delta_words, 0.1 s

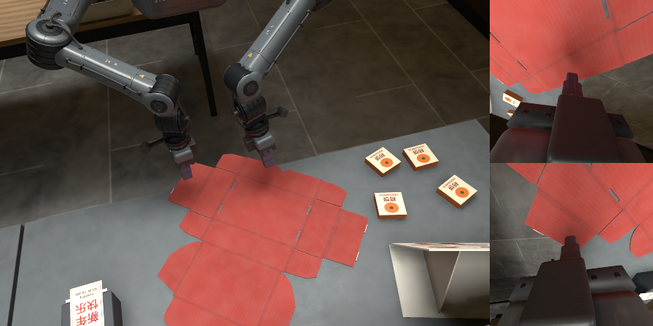R -242 941 728, 2 99 -11, 41 -11 -91, 0. L -4 939 757, 19 97 -13, -38 19 91, 0. Base. Camera 1861, -6 78 63, 100 8 0

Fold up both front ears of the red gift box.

R right 9 away 20 tipaway 1 cw 8 tipleft 2 open 1 L right 44 down 1 near 18 tipaway 1 cw 9 tipright 1 open 1
